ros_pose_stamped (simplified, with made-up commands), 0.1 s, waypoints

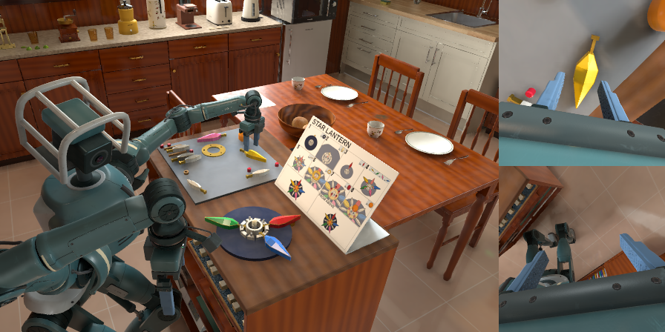R 330 -349 280, 0 0 -100, 0 -100 0, 110. L 480 563 65, -1 -1 -100, 63 78 -1, 52. Base. Camera 470 -877 911, 0 83 -55, 100 1 2
right_pose: {position: {x: 0.3301, y: -0.3490, z: 0.2797}, orientation: {x: 1.000, y: 0.000, z: 0.000, w: 0.000}}
right_gripper: {position: 0.1100}
left_pose: {position: {x: 0.4802, y: 0.5632, z: 0.0645}, orientation: {x: -0.335, y: -0.942, z: 0.006, w: 0.005}}
left_gripper: {position: 0.0518}
base: {forward: 0.0000, left: 0.0000, turn_left: 0.000}

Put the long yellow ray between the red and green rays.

right_pose: {position: {x: 0.3301, y: -0.3491, z: 0.2797}, orientation: {x: 1.000, y: 0.000, z: 0.000, w: 0.000}}
left_pose: {position: {x: 0.4794, y: 0.5707, z: 0.0587}, orientation: {x: -0.337, y: -0.942, z: 0.002, w: 0.005}}
left_gripper: {position: 0.0527}
base: {forward: -0.0008, left: 0.0004, turn_left: 0.000}
